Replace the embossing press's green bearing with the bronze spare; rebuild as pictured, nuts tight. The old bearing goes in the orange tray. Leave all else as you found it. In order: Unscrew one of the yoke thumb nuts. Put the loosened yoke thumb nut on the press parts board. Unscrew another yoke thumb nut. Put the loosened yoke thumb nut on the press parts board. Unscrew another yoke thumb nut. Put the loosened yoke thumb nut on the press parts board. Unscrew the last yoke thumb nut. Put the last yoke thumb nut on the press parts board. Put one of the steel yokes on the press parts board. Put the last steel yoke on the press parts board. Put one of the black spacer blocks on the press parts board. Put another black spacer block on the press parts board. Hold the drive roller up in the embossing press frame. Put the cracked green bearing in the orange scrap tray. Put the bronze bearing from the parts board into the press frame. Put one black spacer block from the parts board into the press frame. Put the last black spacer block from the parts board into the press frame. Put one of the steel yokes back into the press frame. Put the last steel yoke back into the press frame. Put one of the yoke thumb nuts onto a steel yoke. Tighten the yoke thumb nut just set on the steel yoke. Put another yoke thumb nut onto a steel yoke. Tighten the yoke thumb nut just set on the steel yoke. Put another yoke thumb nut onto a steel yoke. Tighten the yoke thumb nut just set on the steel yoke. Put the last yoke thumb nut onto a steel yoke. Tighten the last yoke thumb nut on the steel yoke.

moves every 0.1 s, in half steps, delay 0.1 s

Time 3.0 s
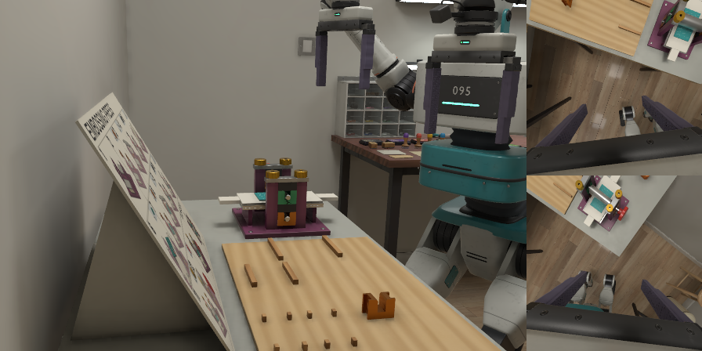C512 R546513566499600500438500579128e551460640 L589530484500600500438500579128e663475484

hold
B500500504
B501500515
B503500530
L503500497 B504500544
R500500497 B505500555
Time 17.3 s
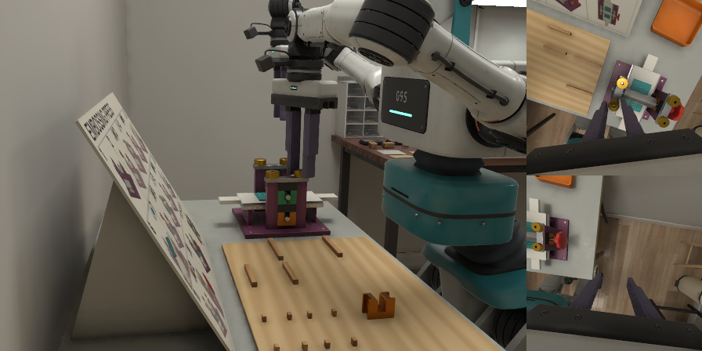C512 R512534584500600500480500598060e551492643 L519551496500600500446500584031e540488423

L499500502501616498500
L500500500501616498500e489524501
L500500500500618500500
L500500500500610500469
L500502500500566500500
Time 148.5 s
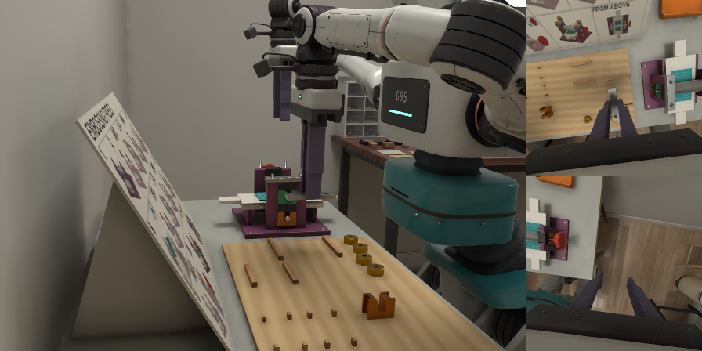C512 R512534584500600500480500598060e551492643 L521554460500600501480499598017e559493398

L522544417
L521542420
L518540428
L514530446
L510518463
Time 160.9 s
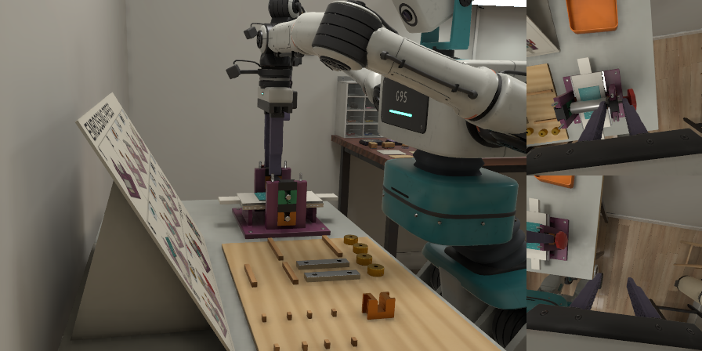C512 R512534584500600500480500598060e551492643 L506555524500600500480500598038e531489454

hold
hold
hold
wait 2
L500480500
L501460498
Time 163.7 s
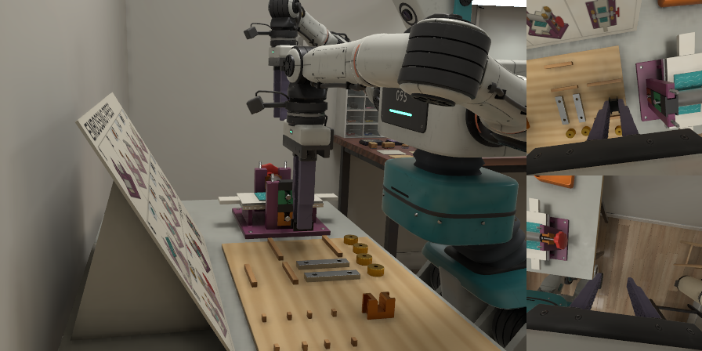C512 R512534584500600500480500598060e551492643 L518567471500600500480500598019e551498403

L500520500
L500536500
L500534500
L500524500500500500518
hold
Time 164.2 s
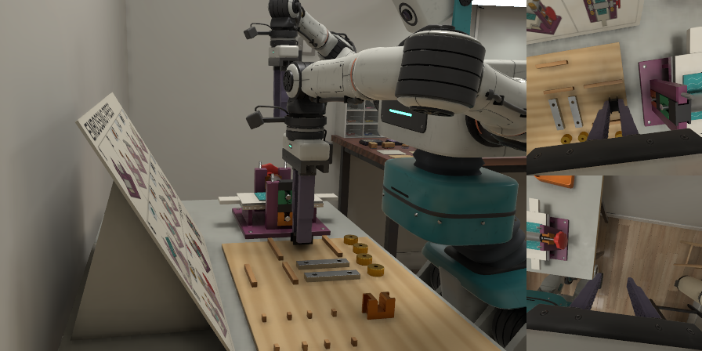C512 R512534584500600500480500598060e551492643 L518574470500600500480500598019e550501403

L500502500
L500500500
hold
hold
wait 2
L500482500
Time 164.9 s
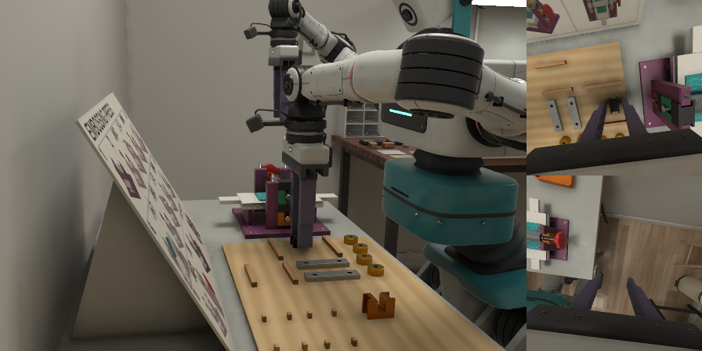C512 R512534584500600500480500598060e551492643 L518575471500600500480500598037e550501403

L499462502
L499448504
L499444508
L496432518e498462518
L493420527e493454527
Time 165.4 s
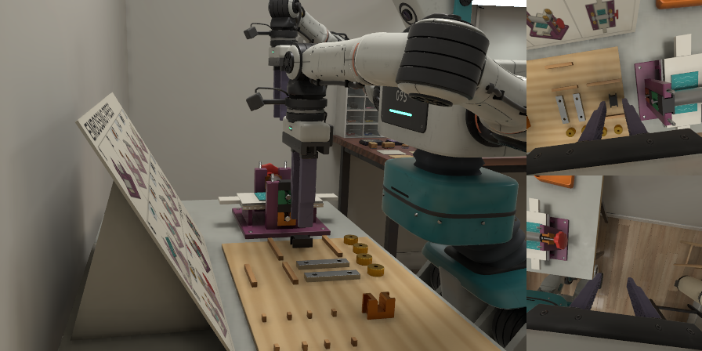C512 R512534584500600500480500598060e551492643 L518564471500600500480500598037e550497404

L490416537e488454536
L487426546
L483454564
L481482576
L482504566
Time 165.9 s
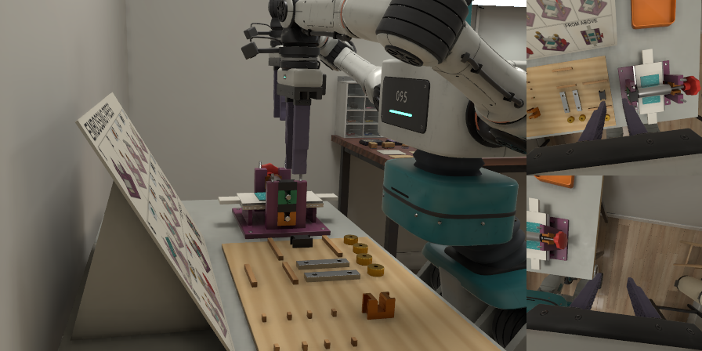C512 R512534584500600500480500598060e551492643 L515545483500600500480500598037e546486416

L487518546
L492528523
L498530506
L500518500
L500506500
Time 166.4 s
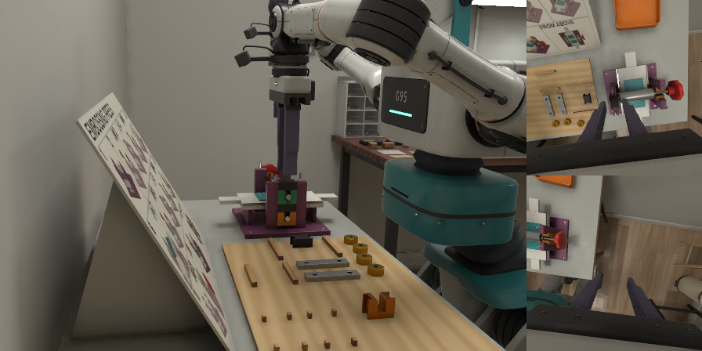C512 R512534584500600500480500598060e551492643 L512550494500600499480501598037e539487425

hold
hold
L500510500
L500522500
L500524500
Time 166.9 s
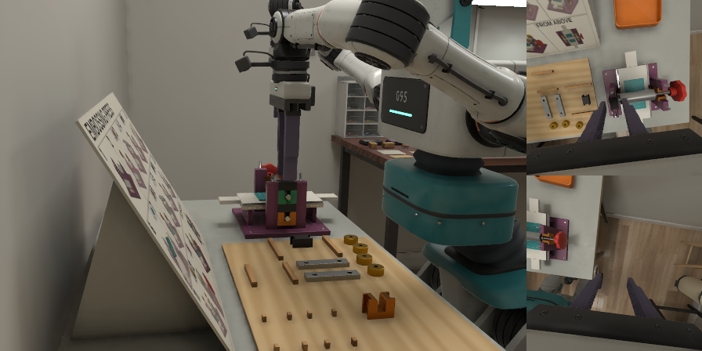C512 R512534584500600500480500598060e551492643 L512552494500600500480500598037e539488424

L500518500e501502496
L500510500
hold
hold
L500500500500500500462
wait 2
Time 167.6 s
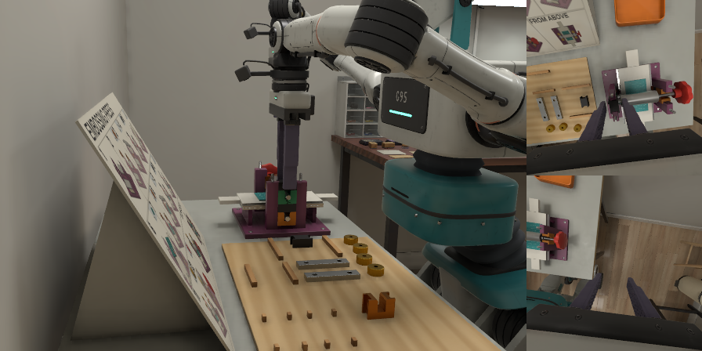C512 R512534584500600500480500598060e551492643 L512555494500600500480500598037e539489424

hold
hold
L500500500
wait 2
L500480500
L501462498
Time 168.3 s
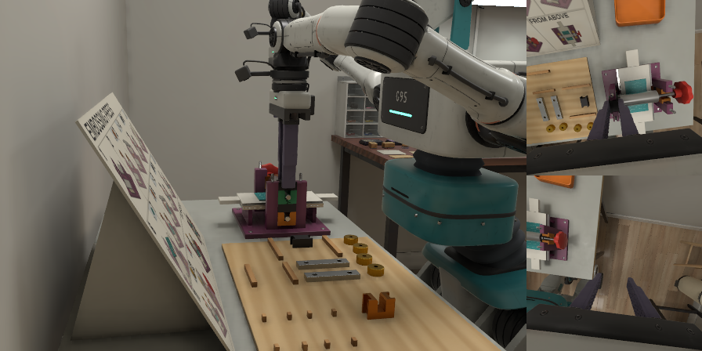C512 R512534584500600500480500598060e551492643 L512555494500600500480500598019e539489424

L503454492
L505458480
L510470453
L518490428
L522514417e545514429
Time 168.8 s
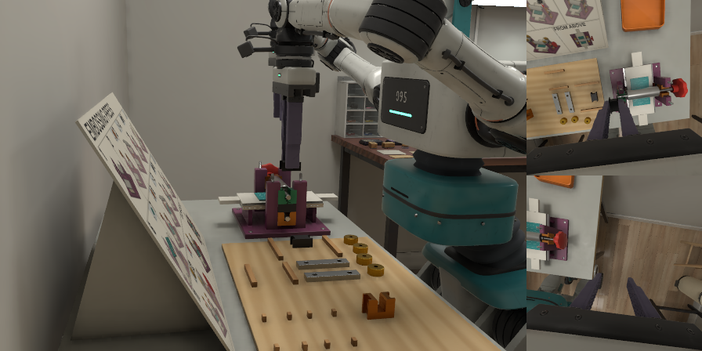C512 R512534584500600500480500598060e551492643 L514545486500600500480500598019e543486420

R499500496500502500490 L521536418e545522431
R499506478500514500500 L519554426
R500512458500528500500 L516566434
R498516436500540500500 L516566440
R497518423500546500500 L513560448
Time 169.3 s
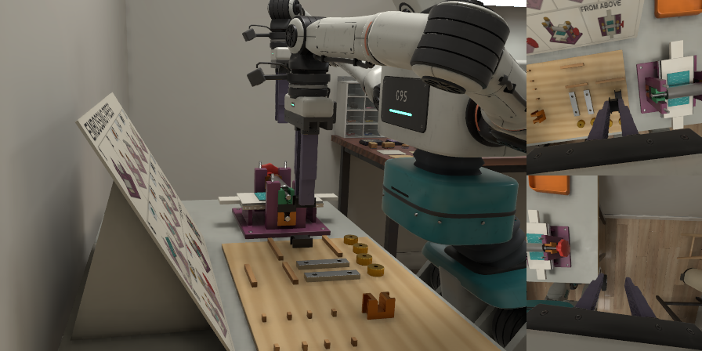C512 R511535577500600500495500600050e549489641 L519558466500600500480500598019e554494401

R497518421500550500500e470446450 L508548463
R497518421500550500500e472446444 L505534480
R497518421497550501500e473452442 L503516492
R496520418497552501500e471456437 L501504496
R496518418498552499500e472456432
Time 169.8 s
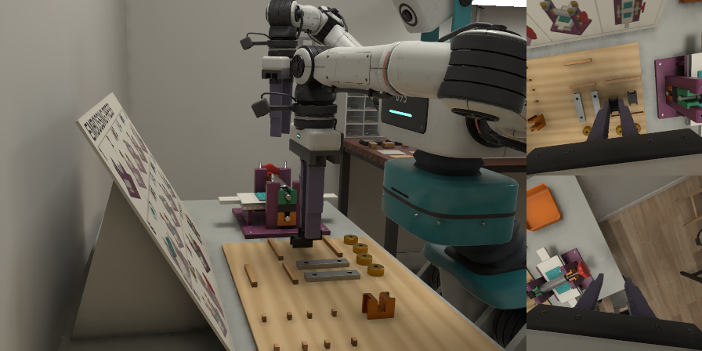C512 R510541556500600501542499591050e540474626 L521567459500600500480500598019e560501395

R496516418498550499500 L500500500
R497510417497550501500
R497506417497550501500
R498504417497550501500e490468418
R497502417497552501500e497468417
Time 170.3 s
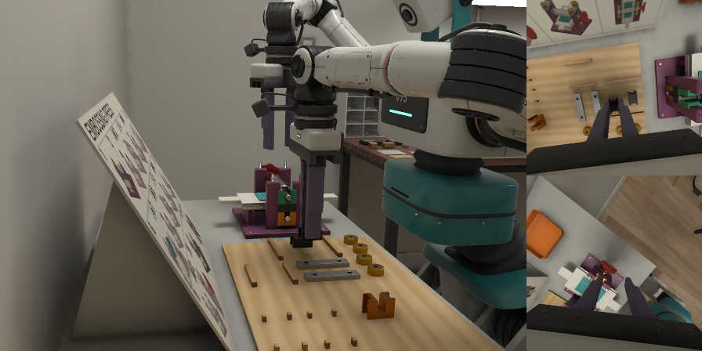C512 R509544533501600501580499560050e533464605 L521567459500600500480500598019e560501395

R496500418497550501500e497476417
R497500423498546499500e497484421
R499506441498536499500
R498510461499524502500
R499508483499512502500
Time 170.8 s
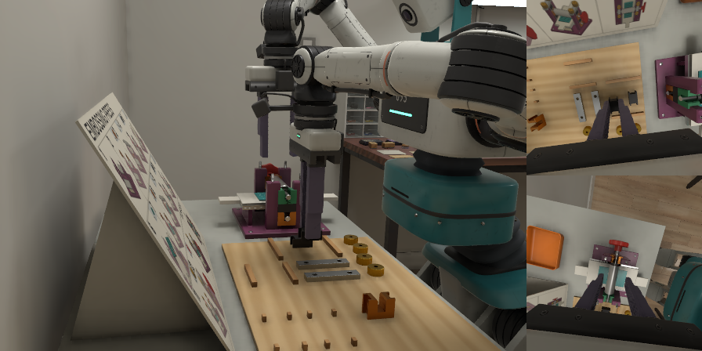C512 R509545514501600501597499523050e532458583 L521567458500600500480500598019e560501395

R499502496
hold
hold
L500520500
L500538500
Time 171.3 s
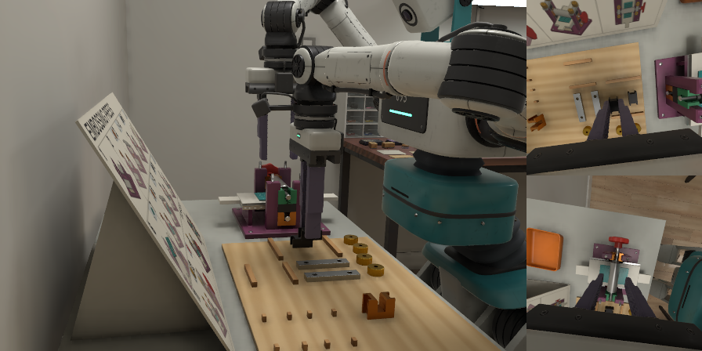C512 R508546512500600501598500520050e532457580 L521568459500600500480500598019e560501395

L500536500
L500526500502500501518e500506500
L500512500
hold
hold
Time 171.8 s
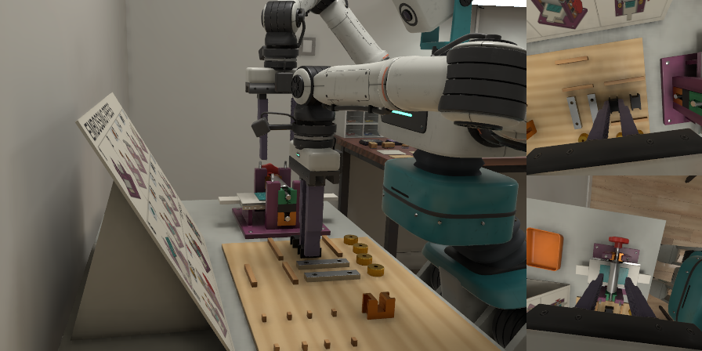C512 R508546512500600500598500520050e532457580 L521575459500600501480500598019e560503394

hold
hold
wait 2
R500518500 L500484500
R500538500 L500468500
R500550500 L501460498
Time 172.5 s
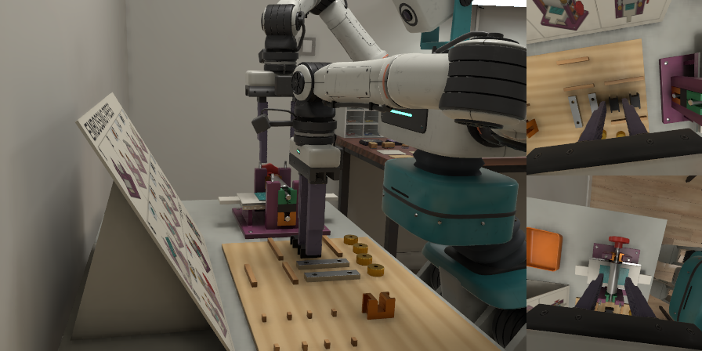C512 R508549512500600500598500520050e531458580 L521572459500600500480499598037e560503394

R500550500 L499456496
R500544500 L501452490
R501534498 L504452487
R500526500 L504460487
R500520500 L502472488
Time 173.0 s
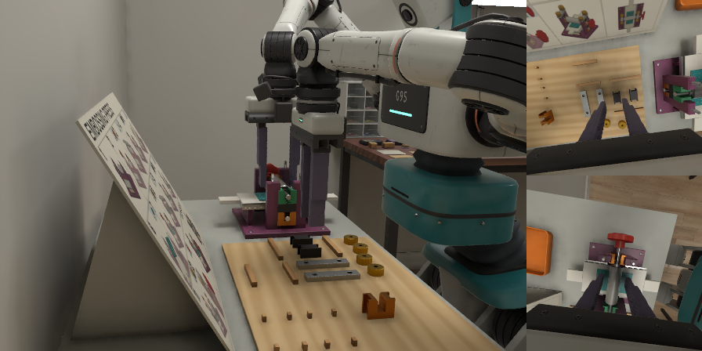C512 R508560512500600501598500520050e527461577 L521560456500600501480499598037e563499393

R500512500 L501486492
R500504500e503498499
Re504496499
R500500500498500499460
R500500500500500500460
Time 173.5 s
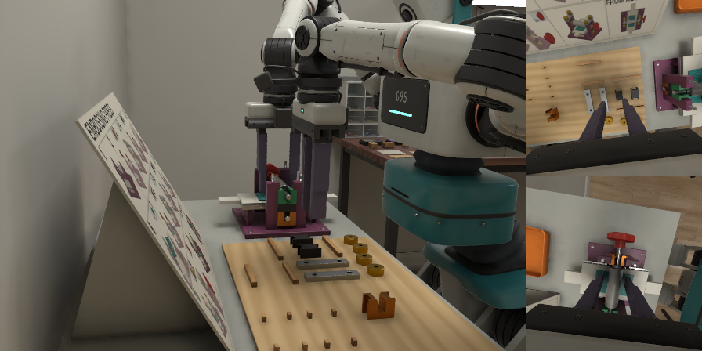C512 R508563512500600500598500520050e527462577 L521557455500600501480499598037e564498393

R500500500500500500460
hold
R500500500500500500460
R500500500500500500490
R500500500500500500490
R500500500500500500490
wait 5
R500480500
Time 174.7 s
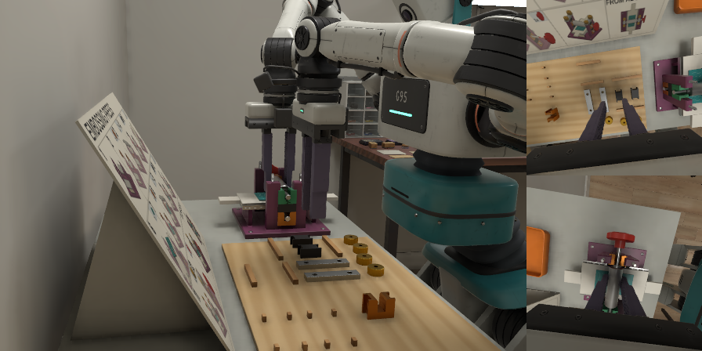C512 R508563512500600500598500520029e527462577 L521557455500600501480499598037e564498393

R500458500
R499442497
R499438502500498500500
R499442508500488500500e516486520
R500450519500476500500e513490530
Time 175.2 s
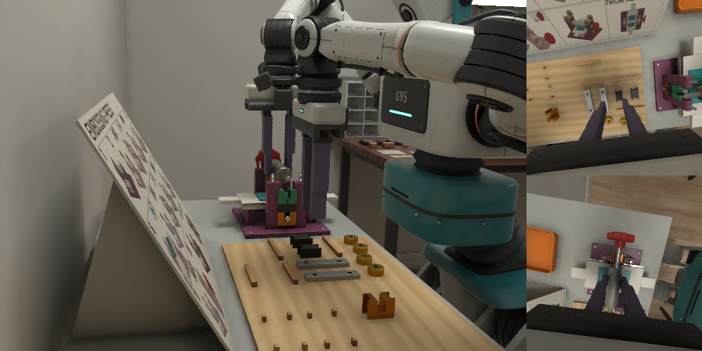C512 R508552512500600500598500520029e529460580 L521557455500600501480499598037e564498393

R499468534500460500500e502504543 L502500501
R499488546500448500500e494514555
R500496551500442500500e493520559
R500496551500440500500e493522557 L499498504
R500498551500440500500e496524556 L495488520499500504500
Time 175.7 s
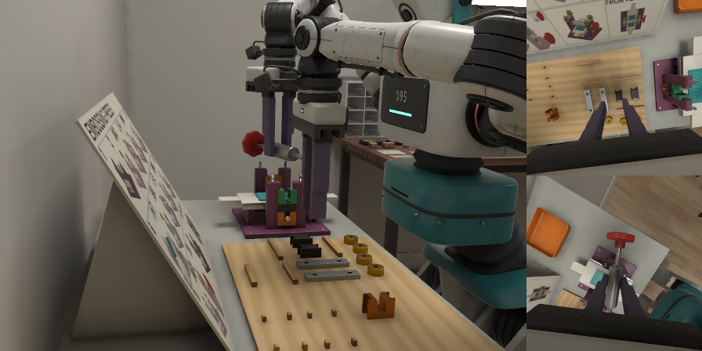C512 R508545522500600500582500558029e530461592 L521557455500600501480499598037e564498393

R500498551500440500500e499526554 L489478539497500508500e477472524
R500496551500440500500e499528552 L486466559497500509500e466462539
R500496551501440498500e502528551 L483458575498500512500e457458551
R500498551501440498500e504528550 L481456582497500514500
R500498551500440500500e506530551 L478462585497500516500
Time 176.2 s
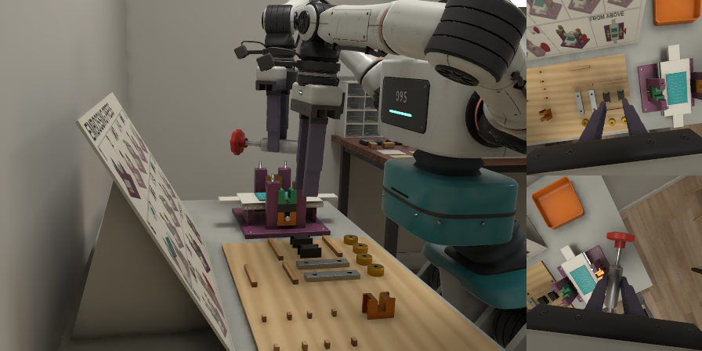C512 R508545536500600500536500593029e529469608 L518550467493600499480500598037e557490401

R500502549500440500500e507532549 L478476590497500516500
R501510547500444500500e508532545 L479490588497500514500
R500526536500460500500e504530533 L482506572499500510500
R500540519500476500500e496524518 L487516552501500509500
R500550506502488501500e490520505 L494526525
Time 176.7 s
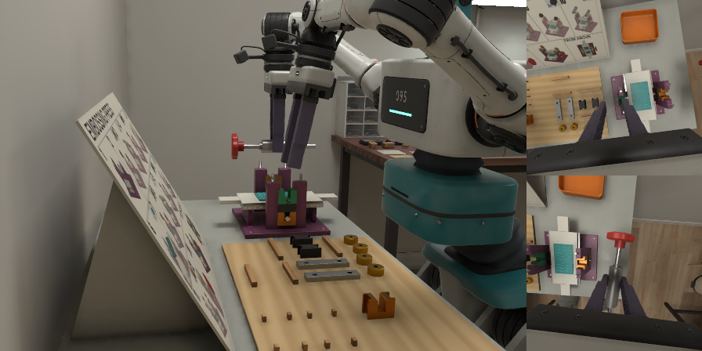C512 R508549549500600499485501599029e531478621 L513545491480598495480501598037e545481421

R501550503e489516501 L497530508
R500544500e490514499 L500520500
R500534500e492510499
R500518500e496506501
Re500502500 L502500501
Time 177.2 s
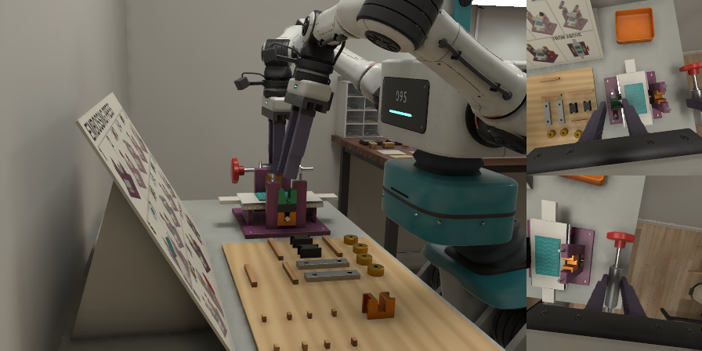C512 R508563550500600500480500598029e528483621 L512550494478597496480500598037e543482423

hold
hold
L498518499
L498534499
L499538497
